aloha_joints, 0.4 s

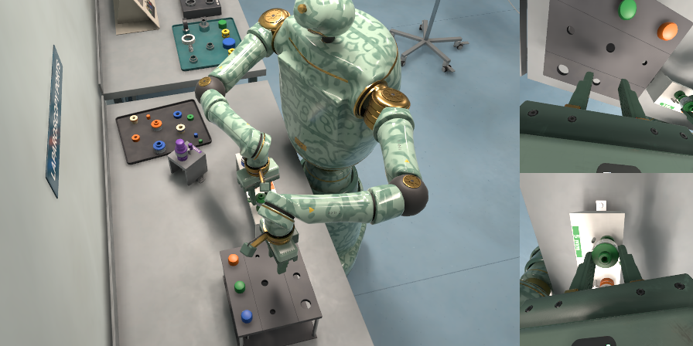R joints 86 -7 -82 83 -142 114 150, 415 126 140, -1 9 -100, 99 -17 -3, 35. L joints 110 56 -95 86 134 -116 -124, 538 362 231, 0 0 -100, -23 -97 0, 40. Torso joints 285. Base. Camera 920 810 1254, -38 -52 -76, -80 59 0
[1.915, 0.971, -1.655, 1.508, 2.336, -2.017, -2.166, 0.36, 1.495, -0.114, -1.424, 1.456, -2.472, 1.985, 2.622, 0.32, 0.285, 0.000, 0.000, 0.000]

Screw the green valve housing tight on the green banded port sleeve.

[1.915, 0.971, -1.655, 1.509, 2.336, -2.017, -2.166, 0.36, 1.507, -0.115, -1.432, 1.444, -2.448, 1.975, 2.552, 0.21, 0.285, 0.000, 0.000, 0.000]
